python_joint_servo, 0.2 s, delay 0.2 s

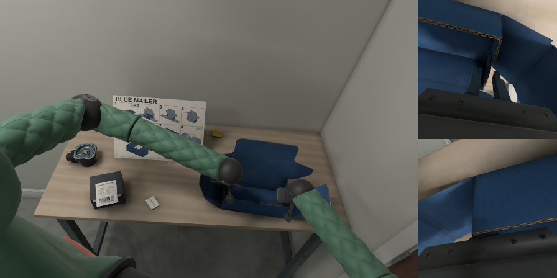R joints 33 58 -59 99 48 -55 29, 737 -411 878, 36 8 -93, -23 97 0, 3. L joints 64 11 -99 94 38 -84 105, 692 -164 934, 41 9 -91, -22 97 0, 23. Torso joints 934. Base. Camera 65 -263 1882, 64 19 -75, 35 -93 7
right.servo_j([0.568, 1.016, -1.034, 1.726, 0.843, -0.955, 0.501])
right.gripper.move(0.003)
left.servo_j([1.114, 0.185, -1.731, 1.643, 0.664, -1.471, 1.832])
left.gripper.move(0.023)
torso.move(0.934)
base.move(0.000, 0.000, 0.000)

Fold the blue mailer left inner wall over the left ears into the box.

right.servo_j([0.554, 1.014, -1.034, 1.722, 0.820, -0.923, 0.510])
right.gripper.move(0.002)
left.servo_j([1.142, 0.300, -1.627, 1.824, 0.818, -1.476, 1.808])
left.gripper.move(0.020)
